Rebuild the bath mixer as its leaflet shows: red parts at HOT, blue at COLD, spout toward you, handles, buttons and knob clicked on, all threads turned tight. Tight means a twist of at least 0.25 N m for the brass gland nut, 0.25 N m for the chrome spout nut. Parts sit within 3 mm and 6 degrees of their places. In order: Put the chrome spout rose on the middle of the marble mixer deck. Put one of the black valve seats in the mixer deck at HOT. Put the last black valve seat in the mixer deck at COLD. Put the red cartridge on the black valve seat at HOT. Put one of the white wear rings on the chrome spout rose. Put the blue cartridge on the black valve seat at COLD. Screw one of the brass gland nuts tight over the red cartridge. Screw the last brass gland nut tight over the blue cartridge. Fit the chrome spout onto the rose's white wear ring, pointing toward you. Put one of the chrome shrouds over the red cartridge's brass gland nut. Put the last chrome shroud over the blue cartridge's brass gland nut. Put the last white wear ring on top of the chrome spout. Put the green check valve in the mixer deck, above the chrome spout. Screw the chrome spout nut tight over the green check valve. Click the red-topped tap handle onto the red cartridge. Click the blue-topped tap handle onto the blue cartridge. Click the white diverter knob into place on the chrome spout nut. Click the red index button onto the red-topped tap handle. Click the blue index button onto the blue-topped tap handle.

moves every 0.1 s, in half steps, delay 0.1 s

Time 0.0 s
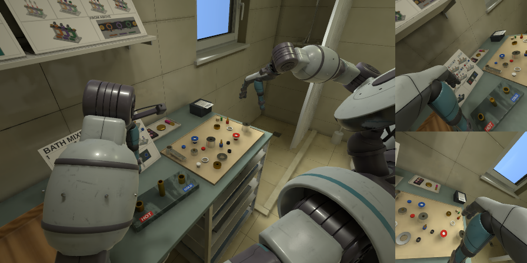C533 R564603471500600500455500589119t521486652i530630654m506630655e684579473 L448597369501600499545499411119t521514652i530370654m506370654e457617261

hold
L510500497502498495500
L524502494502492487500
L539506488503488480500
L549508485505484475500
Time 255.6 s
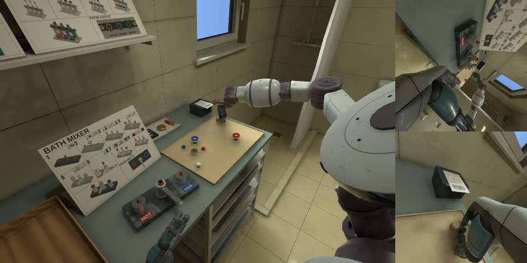C533 R539669541500600500490500599011t524535633i526580635m509554592e639589458 L485631335551447568502422437119t521514652i530370654m506370654e522705211

Rt500504500i501495500
Rt500504500
Rt500504500i501495500
Ri500495500
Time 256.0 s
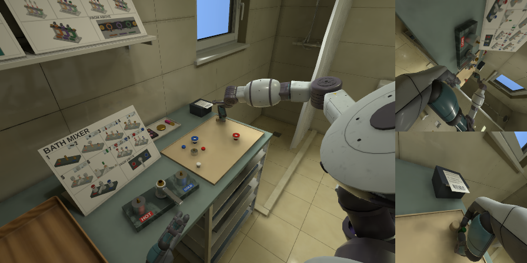C533 R539669541500600500490500599005t524539633i527575635m508554593e639589458 L485631335551447568502422437119t521514652i530370654m506370654e522705211

Rt500502500i500495500
Rt500503500i500495500
Rt500499500i500499500
Rt500501499i500499499m500500498
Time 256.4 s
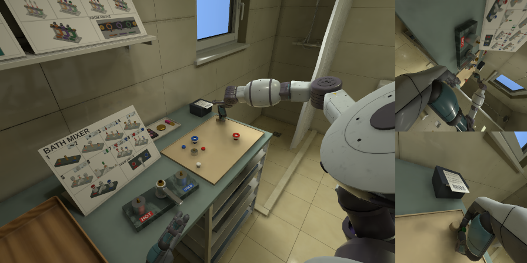C533 R539669541500600500490500599002t524540634i527571636m508554593e639589458 L485631335551447568502422437119t521514652i530370654m506370654e522705211

Rm500500496
Rt500503499i500497499
Rm500500496
Rm500500496
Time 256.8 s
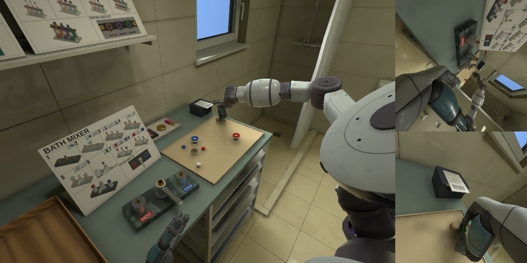C533 R539669541500600500490500599001t524541633i527571635m509554589e639589458 L485631335551447568502422437119t521514652i530370654m506370654e522705211

hold
hold
R500492500
R499480498
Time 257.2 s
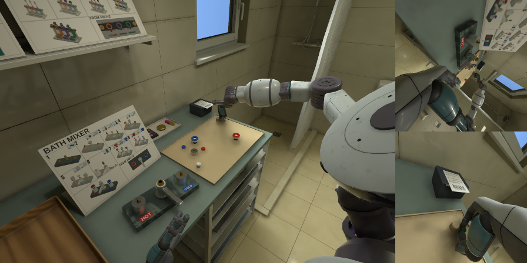C533 R539669541500600500490500599001t524541633i527571636m509554586e639589458 L485631335551447568502422437119t521514652i530370654m506370654e522705211

R498458496500498500500e506482499
R494444489500496500500e511474494
R484440466500488500500e518478495
R471454438500480500500e522484495
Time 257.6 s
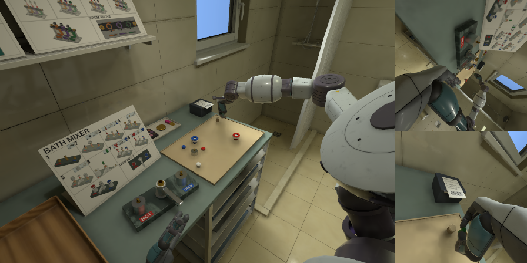C533 R537659538500600500486500599001t524541633i527571636m509554586e642585457 L485631335551447568502422437119t521514652i530370654m506370654e522705211

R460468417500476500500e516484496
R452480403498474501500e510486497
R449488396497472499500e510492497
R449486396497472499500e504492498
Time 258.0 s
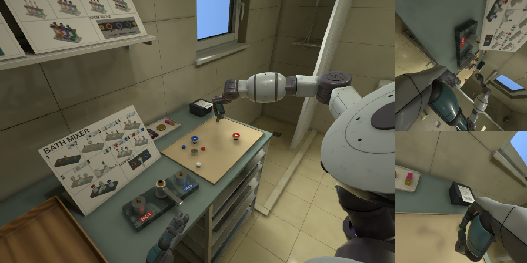C533 R528654519500600501468500595001t524541633i527571636m509554586e645583456 L485631335551447568502422437119t521514652i530370654m506370654e522705211

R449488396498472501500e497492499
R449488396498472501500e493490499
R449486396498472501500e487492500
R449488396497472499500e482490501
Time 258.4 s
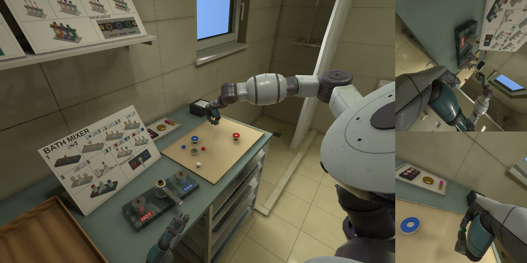C533 R516651495500600501448499586000t524542633i527569635m509554586e644581456 L485631335551447568502422437119t521514652i530370654m506370654e522705211

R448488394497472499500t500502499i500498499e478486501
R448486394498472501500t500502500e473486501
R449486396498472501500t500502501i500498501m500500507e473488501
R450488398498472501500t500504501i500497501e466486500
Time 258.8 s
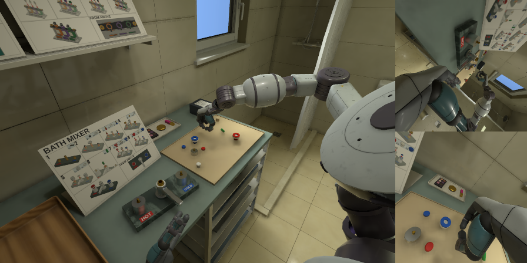C533 R506649477500600501434500575000t524544633i528568635m509554587e638578457 L485631335551447568502422437119t521514652i530370654m506370654e522705211

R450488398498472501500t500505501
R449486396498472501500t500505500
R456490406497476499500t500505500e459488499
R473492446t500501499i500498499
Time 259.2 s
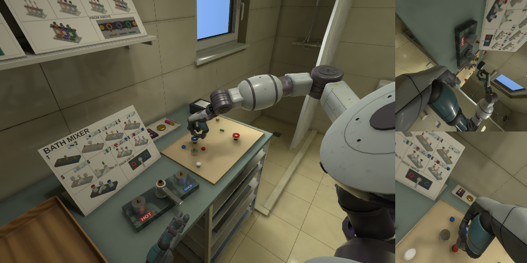C533 R496646456500600500421500562000t524548634i528566636m509554593e630575457 L485631335551447568502422437119t521514652i530370654m506370654e522705211

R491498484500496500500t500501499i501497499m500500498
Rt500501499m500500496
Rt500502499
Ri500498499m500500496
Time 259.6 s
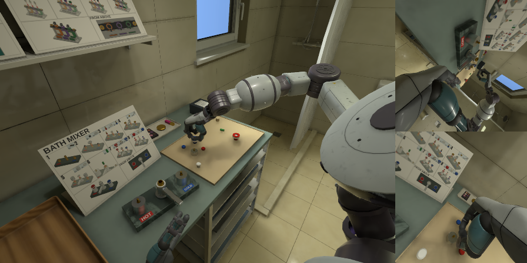C533 R495646454500600500420500560000t524548633i528565636m509554589e629575457 L485631335551447568502422437119t521514652i530370654m506370654e522705211

Rm500500497
R500494500t500501499i500500499
R503484501t500495500i499506500m500500502
R510478510496508502500t500490501i498513500m500499504
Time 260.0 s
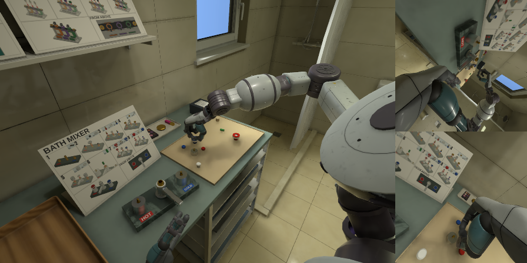C533 R495645454500600500420500560000t524548633i528566635m509554587e629574457 L485631335551447568502422437119t521514652i530370654m506370654e522705211

R524482523494520506500t500488502i498514500m500499505
R543496543490536510500t500491500m500500503
R562510560486550517500t500496499m500501502e570520499
R575520571484560520500m500501502
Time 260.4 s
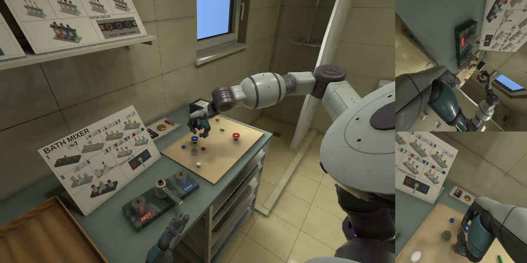C533 R503643462492600494436500577010t524536634i526580635m509554592e639577456 L485631335551447568502422437119t521514652i530370654m506370654e522705211

R579522571485562522500
R579526571488562524500e579538491
R579524571491562525500e578532488
R578524569495562525500
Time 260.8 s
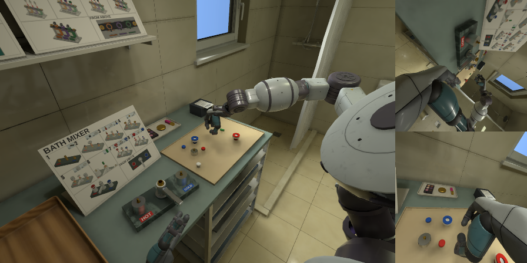C533 R518648476472596493475500597010t524536633i526580635m509554593e656584454 L485631335551447568502422437119t521514652i530370654m506370654e522705211

R579526567498564526500
R575526564500562525500
R573526563504560525500e542526489
R563522555505552522500e529518491
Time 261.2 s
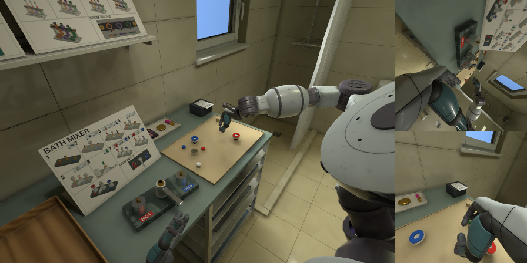C533 R533652490454588508519500598011t524536633i526580635m509554593e667591451 L485631335551447568502422437119t521514652i530370654m506370654e522705211

R552518542507544517500e517514493
R538512532506532511500e510510497
R523508522504522507500
R511506512502512504500
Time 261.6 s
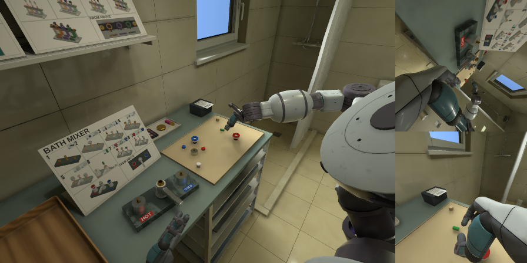C533 R542655498449583523542500591011t524536633i526580635m509554593e671594450 L485631335551447568502422437119t521514652i530370654m506370654e522705211

hold
R500500500502502499500
hold
hold
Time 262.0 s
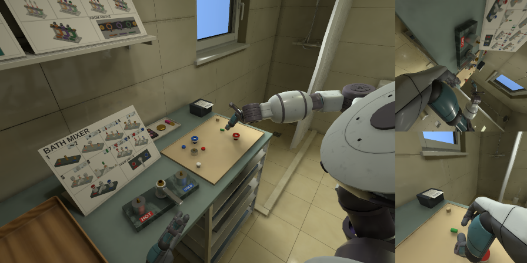C533 R542655498449583525544500590011t524536633i526580635m509554593e670594451 L485631335551447568502422437119t521514652i530370654m506370654e522705211

hold
R496504514
R492508527
R487518543
R482528551
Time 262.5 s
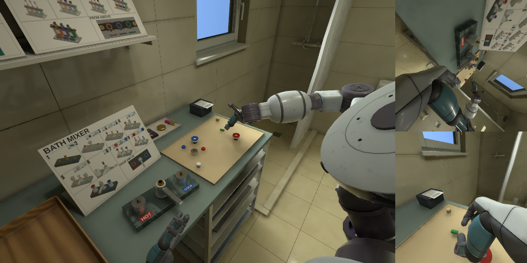C533 R541657503450583525544500590011t524536633i526580635m509554593e668594451 L485631335551447568502422437119t521514652i530370654m506370654e522705211

R480544543
R478554527e465504512
R483554514
R486542508
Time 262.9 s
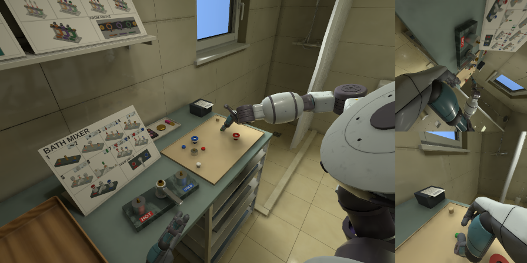C533 R537666510450583525544500590011t524536633i526580635m509554593e662595454 L485631335551447568502422437119t521514652i530370654m506370654e522705211

R493532504
R498524501
R500512500
hold
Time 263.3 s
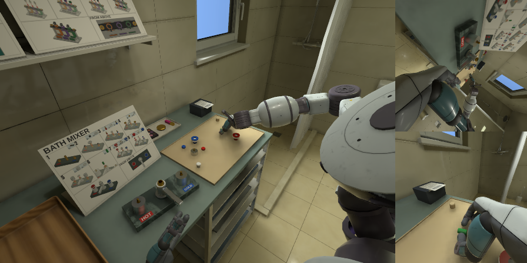C533 R536672510450583525544500590010t524536633i526580635m509554593e660597454 L485631335551447568502422437119t521514652i530370654m506370654e522705211

hold
Rt500504500i501496500
Rt500505500i501495500
Ri501495500
Ri500495500
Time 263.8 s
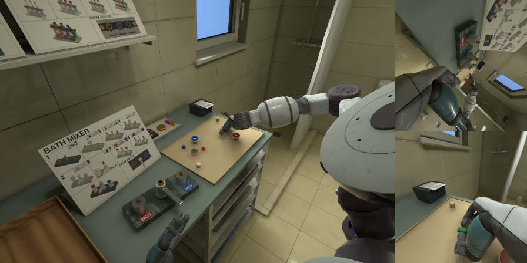C533 R536672510449583525544500590005t524540633i527577635m509554593e660597454 L485631335551447568502422437119t521514652i530370654m506370654e522705211

Rt500502500i500495500
Ri500495500
Rt500503500i501495500
Rt499500499i500499499m500500499
